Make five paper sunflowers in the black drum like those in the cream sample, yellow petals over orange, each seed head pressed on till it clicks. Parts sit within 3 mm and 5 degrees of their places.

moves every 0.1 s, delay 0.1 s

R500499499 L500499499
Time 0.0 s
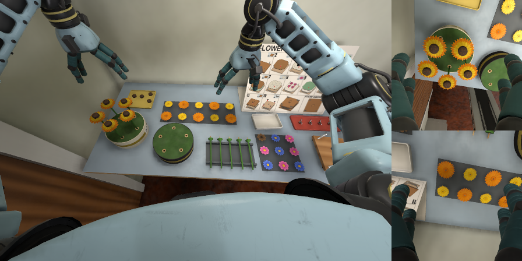C560 R538579343500600500401500485112t519434631i519566631m481566631r481434631e596555305 L428566342500600500599500516112t519566631i519434631m481434631r481566631e398543278

B495499506
B484496520
B470492538
L501497493 B459488552
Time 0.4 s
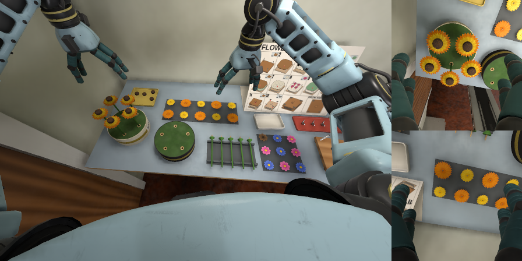C559 R534579341500600499401500484112t519434631i519566631m481566631r481434631e593555302 L423567339500600499599500516112t519566631i519434631m481434631r481566631e395543277

B453487558
B455487557
B462489548
B475493532
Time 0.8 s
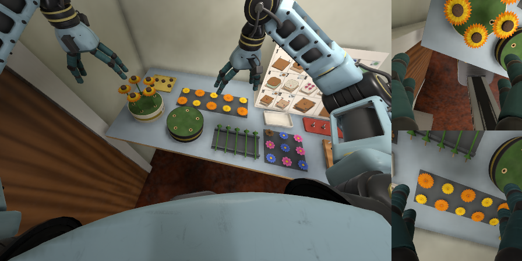C559 R533579343500600500401500484112t519434631i519566631m481566631r481434631e593556306 L423567340500600500599500516112t519566631i519434631m481434631r481566631e394544282

B490497513
hold
hold
hold
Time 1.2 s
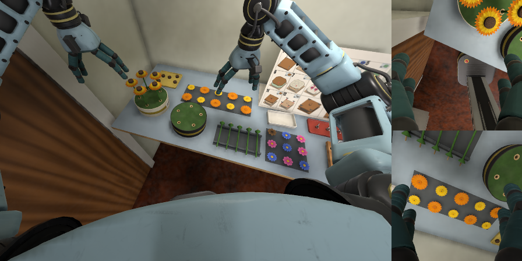C559 R537585346500600500401500485112t519434631i519566631m481566631r481434631e595561306 L427573344500600500599500515112t519566631i519434631m481434631r481566631e397549281

hold
R501498495
hold
hold
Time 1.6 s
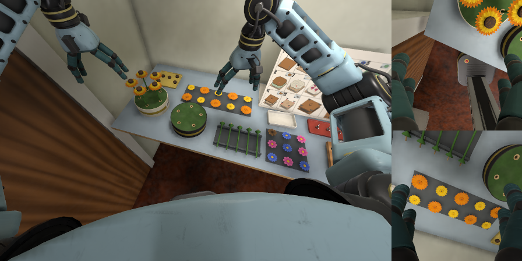C559 R538584344500600500401500485112t519434631i519566631m481566631r481434631e596561306 L427572343500600500599500515112t519566631i519434631m481434631r481566631e397549280

hold
hold
hold
R500500498500497500500t500507500i500493500m500493500r500507500
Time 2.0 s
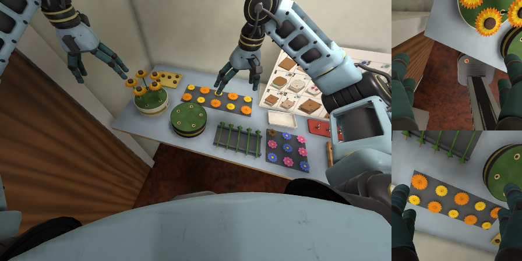C559 R538584344500600500401500485112t519434631i519566631m481566631r481434631e596561305 L427572343500600500599500515112t519566631i519434631m481434631r481566631e397549279

R499501498500494500500t500512500i500488500m500488500r500512500e501495500
R499504497499488499500t500512500
R499505495499482499500t500511499i500489499m500489499r500511499e505490498
R498506494499478499500t500511500i500489500m500489500r500511500e505487498
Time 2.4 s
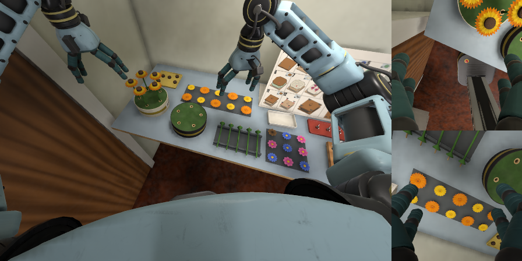C559 R537585344501600499403500477093t519446631i519555631m481555631r481445631e596560305 L427572343500600500599500515112t519566631i519434631m481434631r481566631e397549280

R498507493499475499500t500511500i500489500m500489500r500511500e507481497
R498507493499474499500t500512500i500488500m500488500r500512500e506480498
R498507493499474499500t500512500i500489500m500489500r500511500e505480497 Le501499501
R498507493499474499500t500512500i500489500m500489500r500511500e504483497
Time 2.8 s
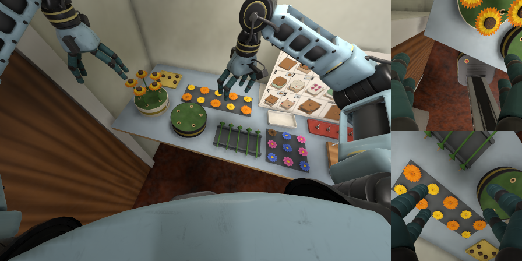C559 R537588342502600499412501452067t519460631i519543631m481543631r481457631e598555304 L427572343500600500599500515112t519566631i519434631m481434631r481566631e397549280

R498507493499474499500t500512500i500488500m500488500r500512500
R498507493499474499500t500512500i500488500m500488500r500512500
R498507493498474499500t500512500i500488500m500488500r500512500
R498507493498474499500t500511500i500488500m500488500r500512500
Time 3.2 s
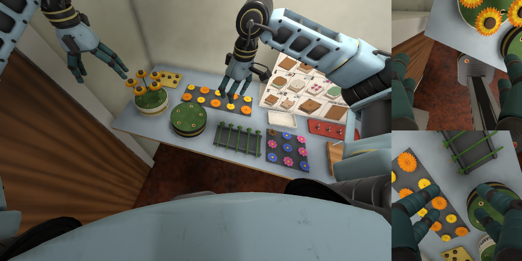C559 R536590340504600499430502429040t519474631i519530631m481530631r481470631e599551304 L427572343500600500599500515112t519566631i519434631m481434631r481566631e397549280

R498508493499473499500t500506500i500489500m500489500r500511500
R498508493499473499500t500504500i500494500m500494500r500506500
R498508493499473499500i500498499m500498499r500502499
R498508493499474499500t500505499i500493498m500493498r500507498
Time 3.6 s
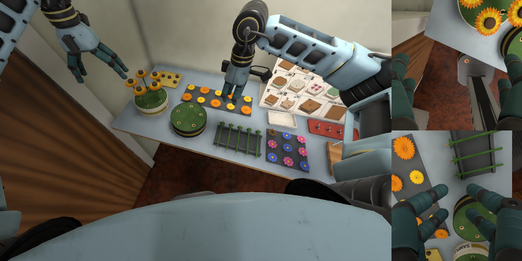C559 R535593338506600498454501411021t519482631i519519631m481519631r481481631e599552304 L427572343500600500599500515112t519566631i519434631m481434631r481566631e397549280

R497508493499474499500t500501500i500498500m500498500r500502500
R497509493499474499500t500499500
R497510493500474499500
R498511493500474499500
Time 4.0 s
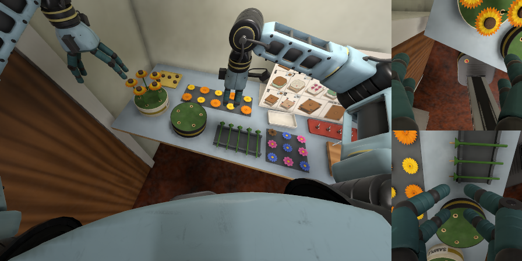C559 R534595336507600499481500402017t519484631i519517631m481517631r481483631e598553304 L427572343500600500599500515112t519566631i519434631m481434631r481566631e397549280

R498513493501474499500
R498513493501474499500
R497514493501473499500
R498514493501473498500
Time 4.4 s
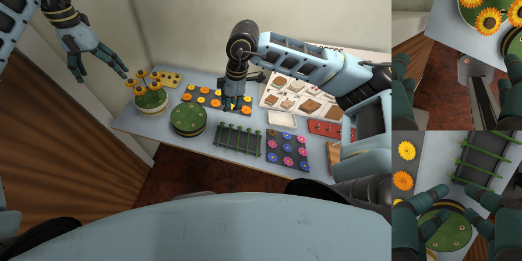C559 R534600335508600502510501401018t519483631i519517631m481517631r481483631e599555304 L427572343500600500599500515112t519566631i519434631m481434631r481566631e397549280

R497514493501474499500
R498513493501474499500
R498513492501474499500
R498514492501474499500
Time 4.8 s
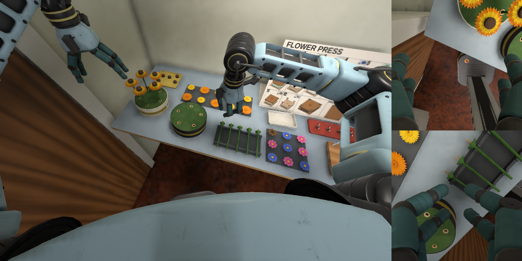C559 R533604333509599506538502408018t519483631i519517631m481517631r481483631e599556303 L427572343500600500599500515112t519566631i519434631m481434631r481566631e397549280

R498514492500474499500
R498514493500474499500e503501498
R498513493501473499500
R497513493501473499500
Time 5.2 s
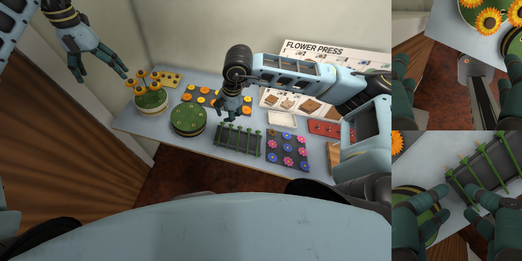C559 R532609331508599508563501423018t519483631i519517631m481517631r481483631e600558302 L427572343500600500599500515112t519566631i519434631m481434631r481566631e397549280

R497513493501474499500
R498514493501474499500
R498514493501474499500
R498514493501474499500
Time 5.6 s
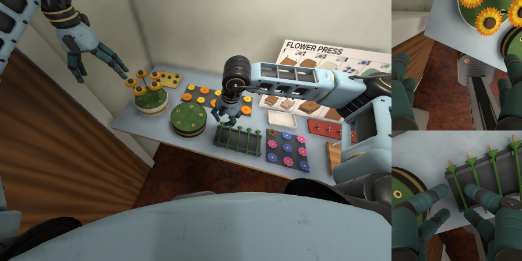C559 R531613329507599512583501444018t519483631i519517631m481517631r481483631e601559302 L427572343500600500599500515112t519566631i519434631m481434631r481566631e397549280

R498513493501476499500
R498510495501480499500
R499507495500486499500
R499504497500491500500
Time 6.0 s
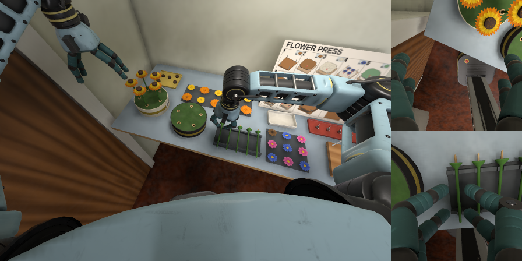C559 R530617327505599514594500467018t519483631i519517631m481517631r481483631e602560301 L427572343500600500599500515112t519566631i519434631m481434631r481566631e397549280

R500502498500496500500
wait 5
R500499498
hold
hold
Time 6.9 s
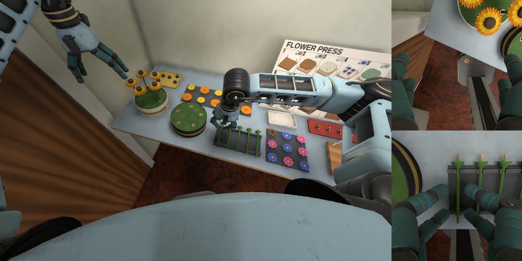C559 R530618327504599514596500472018t519483631i519517631m481517631r481483631e602560301 L427572343500600500599500515112t519566631i519434631m481434631r481566631e397549280

hold
R501510499496500501500
R502521499492500502500
R502531500490500503500
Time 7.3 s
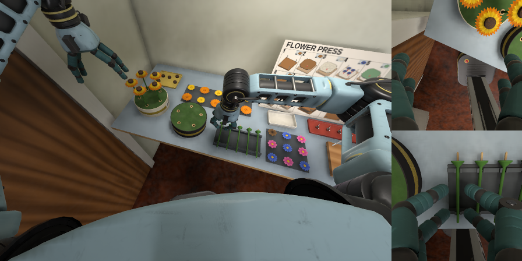C559 R530620327504599512596500472018t519483631i519517631m481517631r481483631e602561301 L427572343500600500599500515112t519566631i519434631m481434631r481566631e397549280

R502535500490500503500
R502534499492500503500
R501530499
R501522499
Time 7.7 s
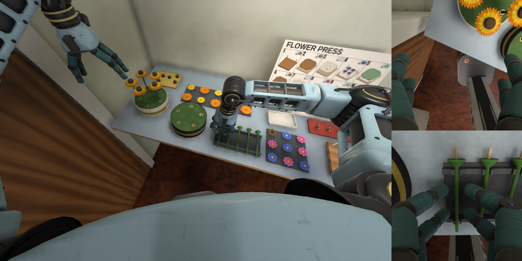C559 R531630327501600501596500472018t519483631i519517631m481517631r481483631e602565300 L427572343500600500599500515112t519566631i519434631m481434631r481566631e397549280

R500515499
R500508499500500500500
hold
hold
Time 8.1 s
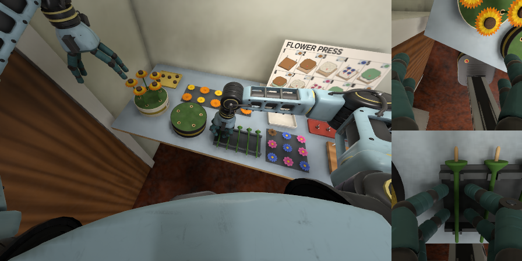C559 R531635327500600500596500472018t519483631i519517631m481517631r481483631e601567300 L427572343500600500599500515112t519566631i519434631m481434631r481566631e397549280

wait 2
Rt500506501i500497501m500497501r500503501
hold
Rt500506500
Rt500505499i500496500m500496500r500504500
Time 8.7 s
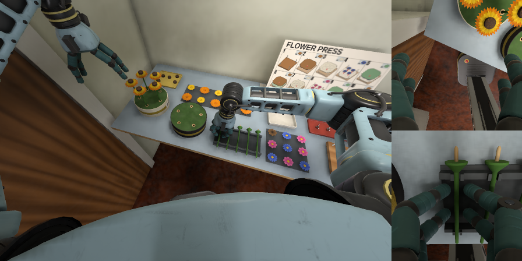C559 R531636327500600500596500472013t519486632i519516632m481516632r481484632e601567300 L427572343500600500599500515112t519566631i519434631m481434631r481566631e397549280

Rt500504499i500495499m500495499r500505499
Ri500495499m500495499r500505499
Ri500495499m500495499r500505499
hold
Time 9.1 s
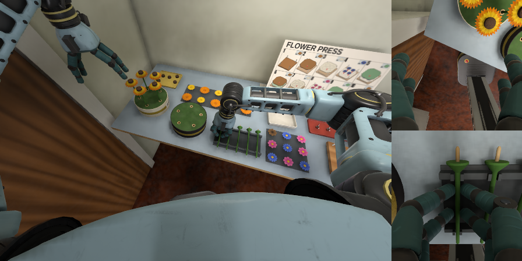C559 R531636327500600500596500472004t519491631i519511632m481511632r481489632e601567300 L427572343500600500599500515112t519566631i519434631m481434631r481566631e397549280

Rt500502500i500495499
Rt500503499i500494498m500495499r500503499
Rt500504498i500494498m500494498r500504498
Rt500505498i500493497m500494498r500506498
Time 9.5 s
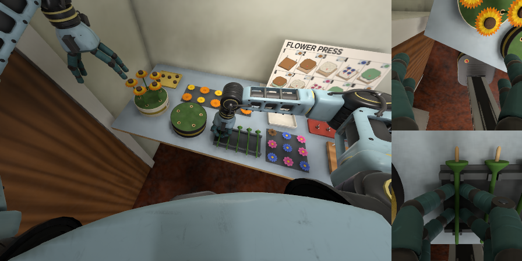C559 R531636327500600500596500472002t519491632i519510632m481510632r481490632e601567300 L427572343500600500599500515112t519566631i519434631m481434631r481566631e397549280

Rt500505497m500493497
Rt500505498i500493497
R501499499
R501496499
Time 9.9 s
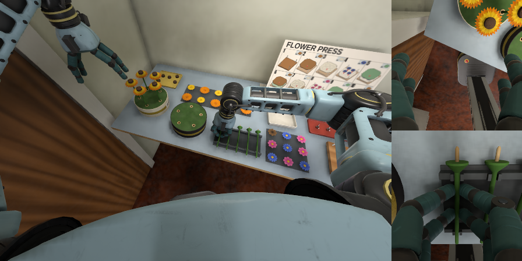C559 R531636327500600500596500472001t519492631i519509631m481509631r481491631e601567300 L427572343500600500599500515112t519566631i519434631m481434631r481566631e397549280

R500492499
R499486500501499500500
R497481501502497501500
R493478502505492501500
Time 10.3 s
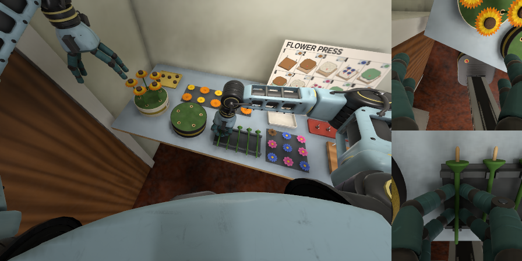C559 R531633327500600501596500473001t519492631i519509631m481509631r481491631e602567300 L427572343500600500599500515112t519566631i519434631m481434631r481566631e397549280

R489477504507488502500
R485479506510483503500
R483480508512481503500e498490504
R482480509513479504500
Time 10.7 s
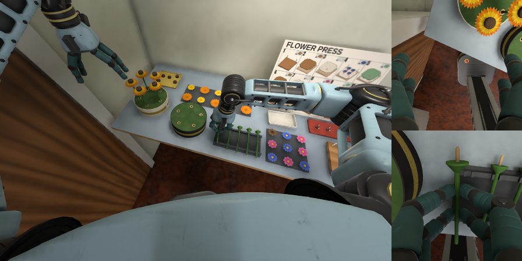C559 R527626329497600509599504486001t519492631i519509631m481509631r481491631e601564301 L427572343500600500599500515112t519566631i519434631m481434631r481566631e397549280

R482480508513479504500
R481481508514479504500
R481481508514479504500
R481481509514478503500
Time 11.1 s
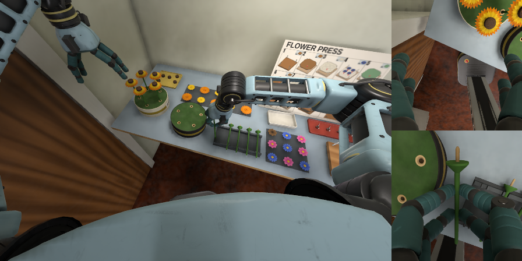C559 R521620332490597521599508510001t519492631i519509631m481509631r481491631e601562301 L427572343500600500599500515112t519566631i519434631m481434631r481566631e397549280

R482481509514478503500
R482481509514478504500
R482481509513479504500
R482480509513479504500
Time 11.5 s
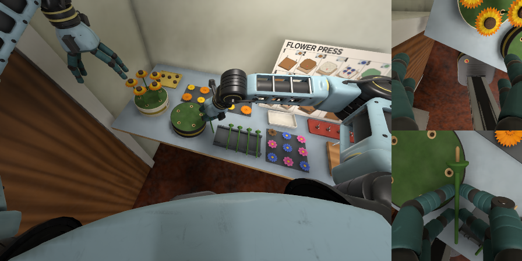C559 R515614335480592532593508535001t519492631i519509631m481509631r481491631e601560302 L427572343500600500599500515112t519566631i519434631m481434631r481566631e397549280

R482481509514479504500
R482481509514478504500
R482482509514478504500
R482483509514480506500
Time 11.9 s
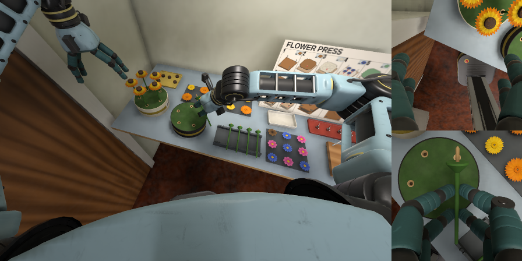C559 R509608339468586539582505557001t519492631i519509631m481509631r481491631e601559302 L427572343500600500599500515112t519566631i519434631m481434631r481566631e397549280

R483486508513481508500
R483491507513484512500
R484496507513485516500
R484499506512487519500
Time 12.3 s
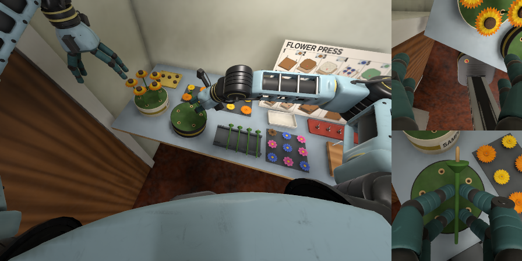C559 R502604342452577543569502573001t519492631i519509631m481509631r481491631e603559300 L427572343500600500599500515112t519566631i519434631m481434631r481566631e397549280

R485501506512487520500
R485501506511488520500
R485502506512488520500
R485502506511488520500
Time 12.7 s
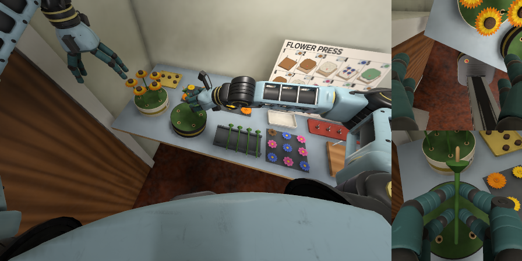C559 R497603344432559543557506582001t519492631i519509631m481508631r481491631e606564296 L427572343500600500599500515112t519566631i519434631m481434631r481566631e397549280

R484502506511488521500
R484502505511488521500
R484502506512488521500
R484502506512488520500
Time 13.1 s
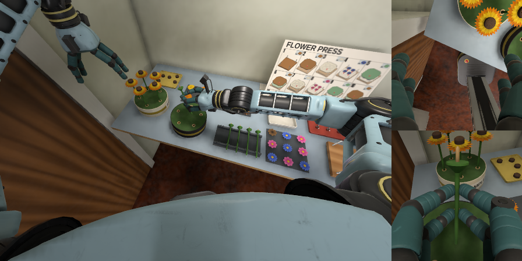C559 R491603346415537539544506590001t519492631i519509631m481508631r481491631e607569295 L427572343500600500599500515112t519566631i519434631m481434631r481566631e397549280

R484502506512488520500
R484502506511488519500
R485502506510489518500
R488502505509491515500
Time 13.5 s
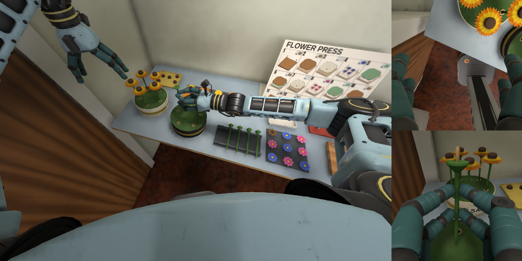C559 R486604348405513530530503595001t519492631i519509631m481508631r481491631e603572298 L427572343500600500599500515112t519566631i519434631m481434631r481566631e397549280

R491501503506493511500
R495500501504496507500
hold
hold
